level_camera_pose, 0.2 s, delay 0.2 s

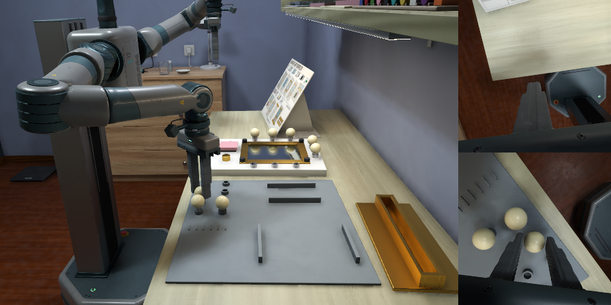R -91 469 936, 0 100 0, -65 0 76, 39. L -65 210 1750, 0 100 0, -5 0 -100, 0. Base. Camera 512, -1 36 93, 100 3 0
R477617484500600500435500576039 L484552688500600500495500400000 B500500500

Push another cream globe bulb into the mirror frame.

R477612484500600500435500576025
